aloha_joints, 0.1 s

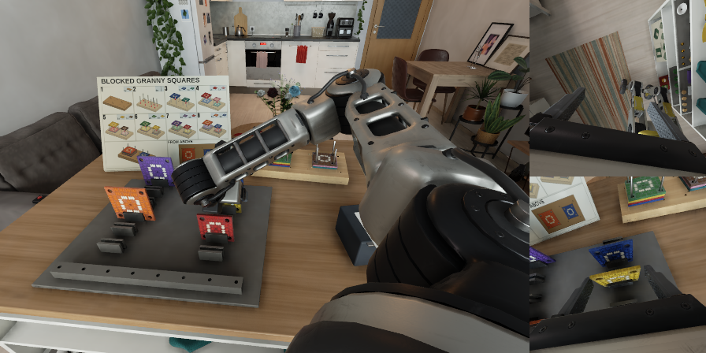R joints 99 61 -120 116 -137 90 -58, 454 -393 67, 37 -61 -70, -85 -52 0, 90. L joints 115 83 -85 127 -68 112 -132, 290 330 241, 0 0 -100, 0 -100 0, 110. Torso joints 404. Base. Head -53 34. Camera 93 -71 445, 49 -66 -56, -80 -60 0
[2.016, 1.444, -1.476, 2.211, -1.186, 1.957, -2.296, 1.00, 1.729, 1.064, -2.097, 2.026, -2.382, 1.577, -1.015, 0.82, 0.404, 0.000, 0.000, 0.000, -0.932, 0.596]

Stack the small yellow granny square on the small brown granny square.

[2.016, 1.444, -1.476, 2.211, -1.186, 1.957, -2.296, 1.00, 1.729, 1.064, -2.097, 2.026, -2.383, 1.577, -1.015, 0.59, 0.404, 0.000, 0.000, 0.000, -0.930, 0.595]
